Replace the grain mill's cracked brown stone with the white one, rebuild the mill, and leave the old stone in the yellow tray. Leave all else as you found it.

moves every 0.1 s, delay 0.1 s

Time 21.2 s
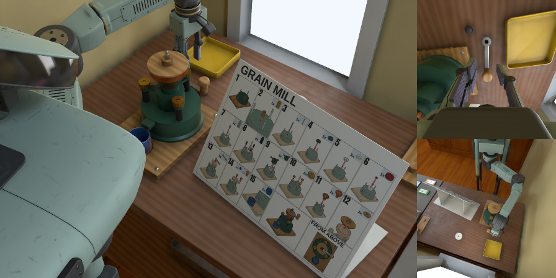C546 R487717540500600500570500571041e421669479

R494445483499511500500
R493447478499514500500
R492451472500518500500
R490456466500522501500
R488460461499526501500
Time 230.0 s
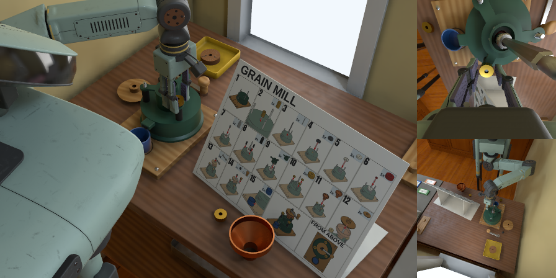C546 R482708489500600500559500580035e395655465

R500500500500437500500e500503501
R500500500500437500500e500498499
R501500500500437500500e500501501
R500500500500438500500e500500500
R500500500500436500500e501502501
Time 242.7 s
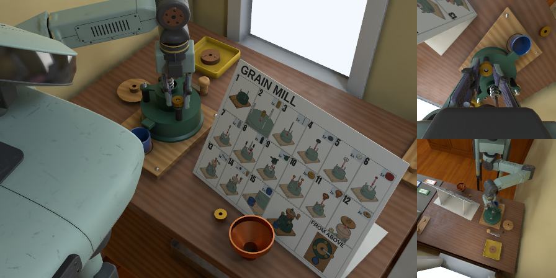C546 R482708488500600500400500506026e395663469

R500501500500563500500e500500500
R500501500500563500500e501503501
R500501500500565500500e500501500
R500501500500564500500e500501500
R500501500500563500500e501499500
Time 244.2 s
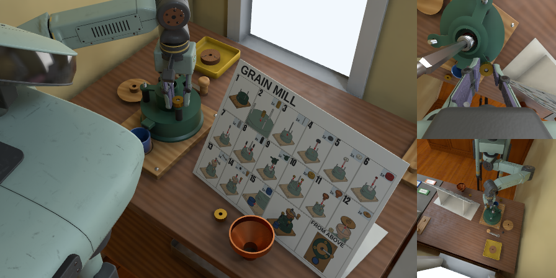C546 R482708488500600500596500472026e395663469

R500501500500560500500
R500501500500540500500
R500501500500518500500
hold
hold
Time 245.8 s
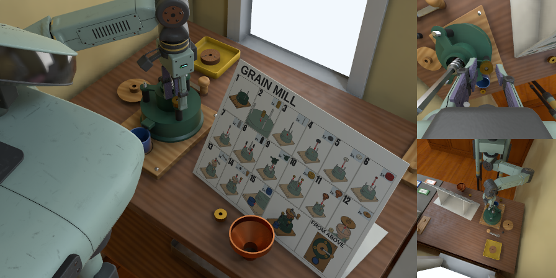C546 R482706488500600500547500412038e396668470

R491484496500480500500
R485495493500469500500
R479504492500457500500
R476509490500448500500e474485476
R474513489500444500500e473483472
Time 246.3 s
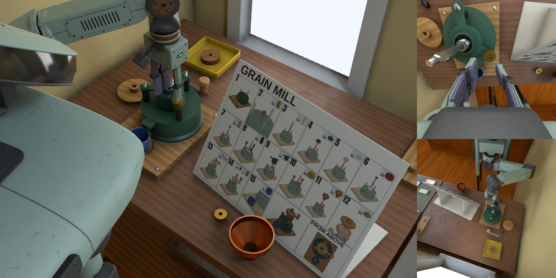C546 R476700486500600500579500438038e391661465

R474513489500442500500e474483470
R474512489499443500500e476484469
R473512489499443500500e477494473
R473512488500443500500e477502476
R475512489500444500500
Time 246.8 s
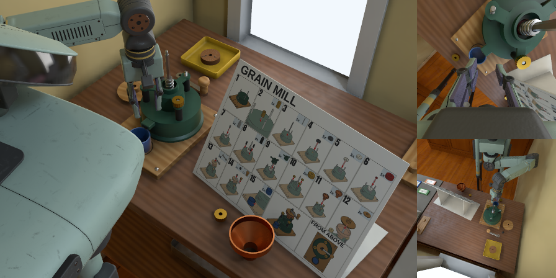C546 R463707480500600500594500533038e378654451

R474513489500443500500e479503474
R474512489500444500500e482503474
R474512489500444500500e481507474
R475512489499444500500e483505474
R474513489499443500500e484499469
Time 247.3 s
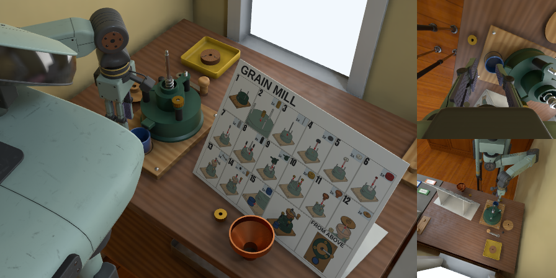C546 R450713475500600500524500597038e367656437

R475512490500445500500e486500470
R478515490500452501500e487508477
R483518492500462500500
R490518495500477500500
R495516498500489500500
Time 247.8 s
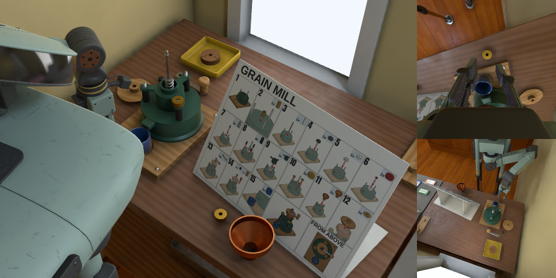C546 R438721470500600500439500580038e360659424

R498511499
R499506500500499500500
hold
hold
hold
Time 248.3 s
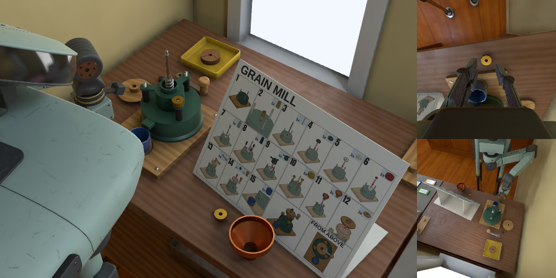C546 R436726469500600500431500573038e359659422

R501508501
R501517500
R501526500
R500528500
R500524500
R500516499
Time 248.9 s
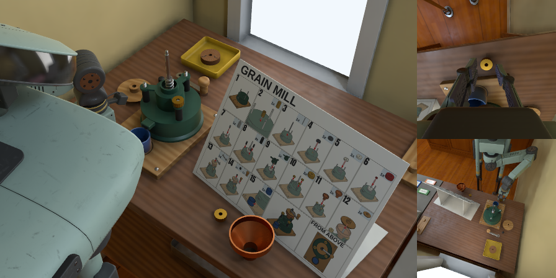C546 R437735469500600500431500573038e359663425

R500508499
R500503500
hold
R500500500500500501479
hold
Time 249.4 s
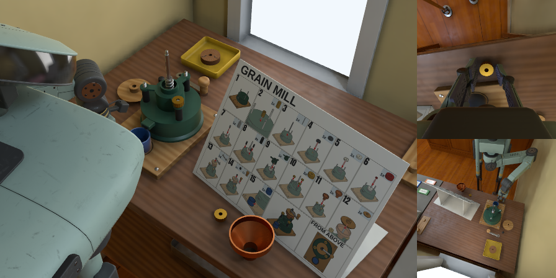C546 R437739469500600500432500573038e358665425

hold
hold
hold
hold
hold
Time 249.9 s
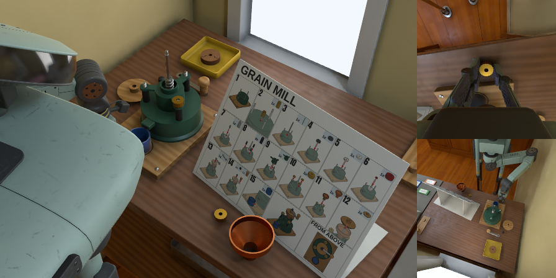C546 R437739469499600500432500573026e359664426

hold
hold
hold
R500494500
R500486501500499500500
R501476503500495500500
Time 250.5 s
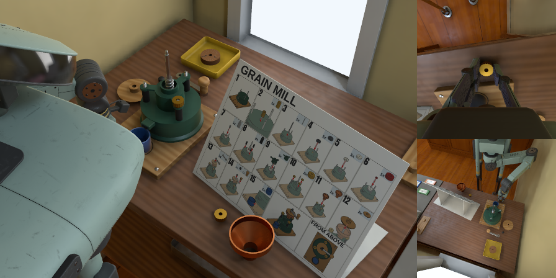C546 R437738469499600500432500573026e359664426

R504469506500489500500
R509469513500475500500
R514472520500461500500e511489519
R517473525500450500500e512500528
R518475527500446500500e514502530
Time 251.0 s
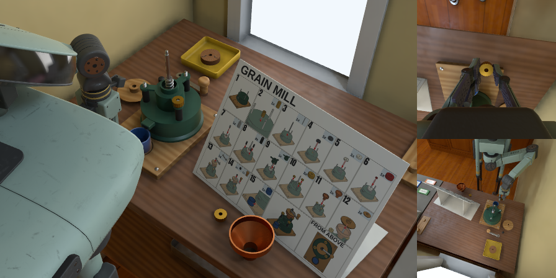C546 R440724474499600500411499546026e362656428

R518475528500444500500e517498529
R519474528501443500500e520496529
R519474528501444500500e520491525
R519474528501444500500e521493525
R518475527500444500500e522492523
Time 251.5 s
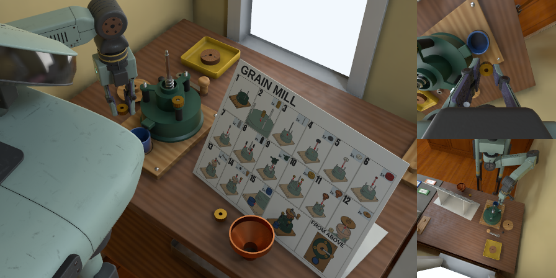C546 R449711488500600500412500452026e371655443

R519475528500443500500e523493523
R518476527501446500500e524485517
R517479525501450500500
R512492518501462500500
R508505513500474500500e509500509
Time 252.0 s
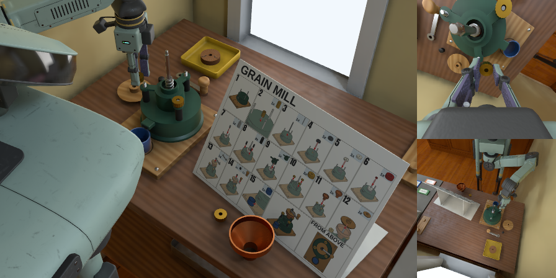C546 R459699502500600500488500401026e383649453

R504514506500487500500e500517511
R501516502e497518508
R500511500e497510503
hold
hold
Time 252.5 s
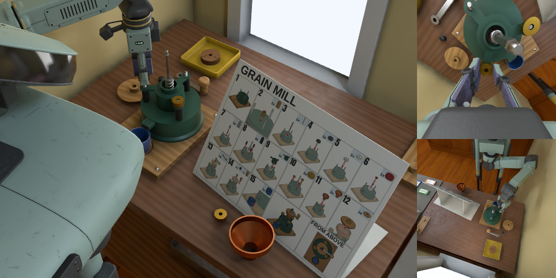C546 R461704505500600500513500401026e385652457

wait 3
R500501500
R500503500
R500505499
R500506500
R499506500
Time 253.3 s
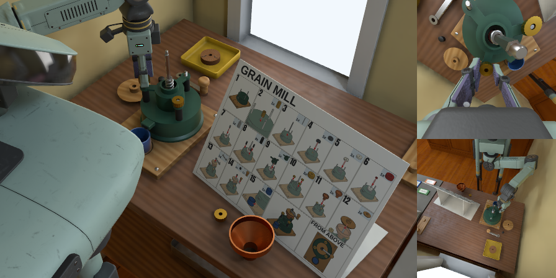C546 R461705505500600500512500401026e385653457

R499506500
hold
R500501500
hold
hold
R500501500500524500500
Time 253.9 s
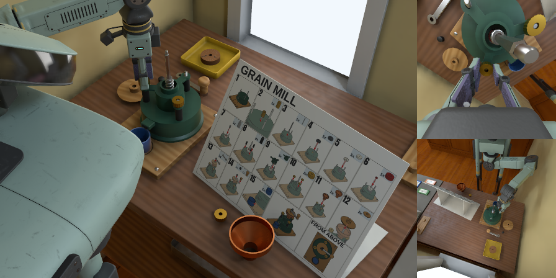C546 R461707505500600500512500401026e385654457

R500501500500548500500
R500501500500561500500
R500501500500561500500
R500501500500562500500e499522508
R500501500500562500500e499510503
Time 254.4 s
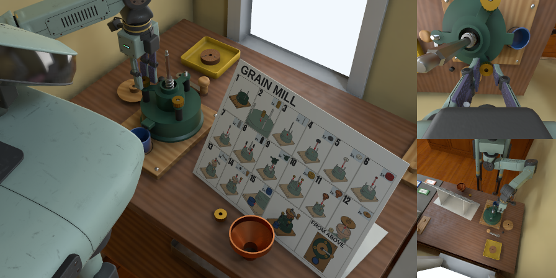C546 R461707505500600500433500425026e384660459

R500501500500562500500e500504501
R500501500500561500500e500501500
R500501500500562500500e500500500
R500501500500561500500
R500501500500561500500e500500500
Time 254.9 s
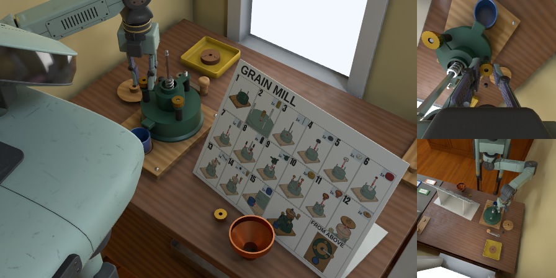C546 R461707505500600500403500524026e384663460

R500501500499562500500e500500500
R500501499500562500500e500497499
R500501499500562500500e500498499
R500501499499562500500
R500501500500563500500e501499500
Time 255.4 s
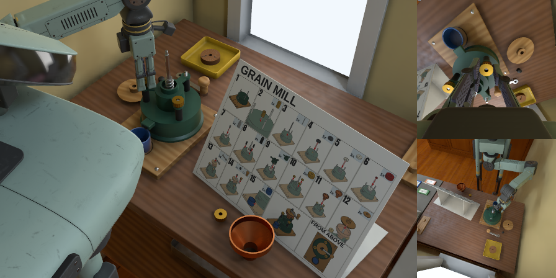C546 R461707505500600500476500597026e384663460

R500501499500561500500
R500501499500561501500e501501501
R500501500500562501500e500499500
R500501500500562500500
R500501500500562500500e501498500
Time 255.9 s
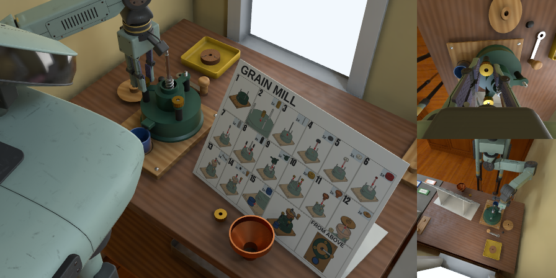C546 R461707505500600500574500567026e384663461

R500501500500563501500e501498500
R500501500500562501500e500497499
R500501500500562500500e500500500
R500501500500561501500
R500501500500557501500
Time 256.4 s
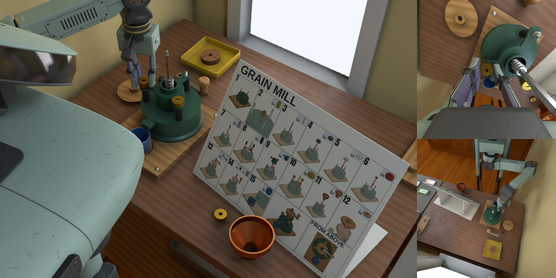C546 R461707505500600500594500465026e384663460

R500501500500538500500
hold
hold
R500501500500500500500
R500501500500496500510
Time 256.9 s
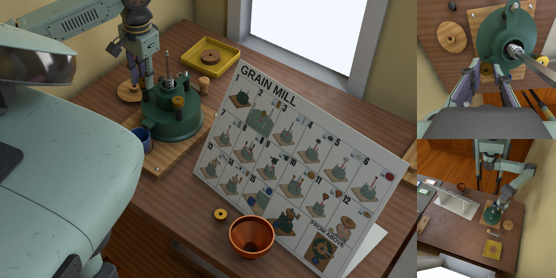C546 R461707505500600500570500428026e384667462

R500501500500475500500e500491497
R500501500500452500500
R500500500500439500500
R500500500500437500500
R500500500500436500500e501479492
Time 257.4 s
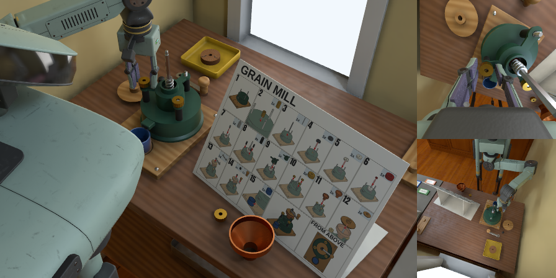C546 R461708505500600500599500486036e384662460

R500500500500436500500
R500500500500437500500e500489495
R500500501500437499500e500494497
R500500500500437499500e499502500
R499500500500436500500e500499499
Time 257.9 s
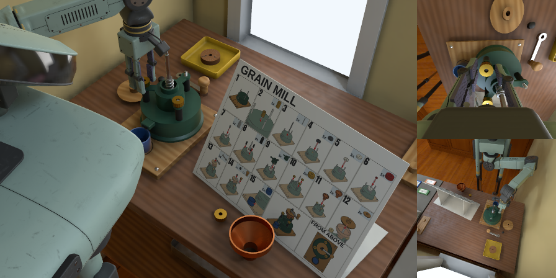C546 R461708505500600500555500583036e384654457

R500500500500436500500e500503501
R500500500500435500500e500499500
R500500500500436500500e500499500
R500501500500436501500e500498499
R500501500500437500500e500501500
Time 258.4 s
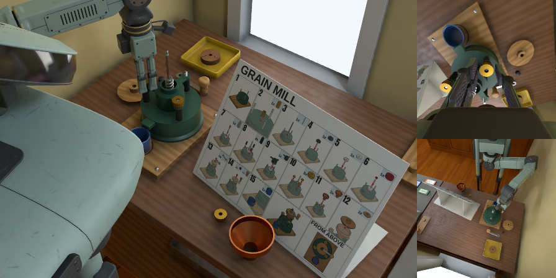C546 R461708505500600500449500586036e384654457

R500500500500437500500e500500500
R500500500500437500500e499501500
R500500500500435500500e500500500
R500500500500435500500e500501500
R500500500500437500500e500500500
